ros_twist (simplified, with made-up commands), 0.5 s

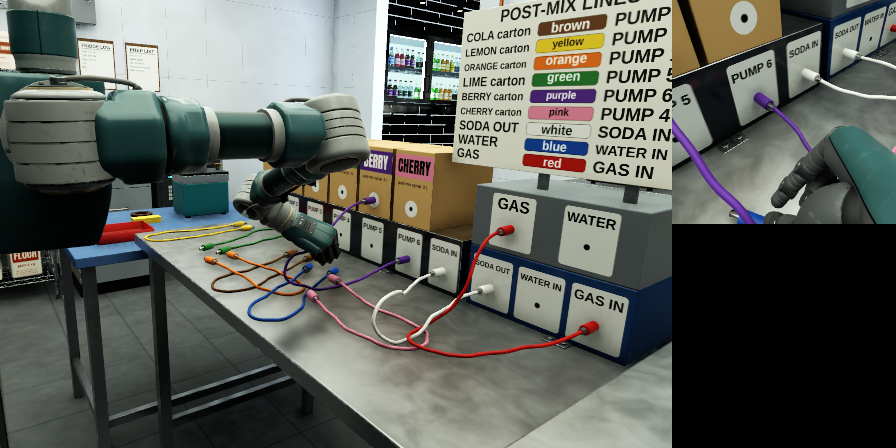R 565 152 880, 50 39 -77, 61 -79 -1, 0, tips 15 37 125, 16 56 126, 6 43 74, -10 40 67, -21 39 60. Base. Camera 47 -753 1195, 50 84 -23, 86 -50 3

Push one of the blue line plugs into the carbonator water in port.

twist: {linear: {x: 0.029, y: 0.026, z: -0.043}, angular: {x: 0.01, y: -0.02, z: -0.17}}
gripper: {position: 0.001}
thumb: {thumb_x: -0.001, thumb_y: -0.005, thumb_z: 0.000}
index: {index_x: 0.001, index_y: 0.007, index_z: -0.001}
middle: {middle_x: 0.000, middle_y: 0.000, middle_z: 0.000}
ring: {ring_x: 0.000, ring_y: 0.000, ring_z: 0.000}
little: {little_x: 0.000, little_y: 0.000, little_z: 0.000}
cmd_vel: {linear: {x: 0.000, y: 0.000}, angular: {z: 0.000}}
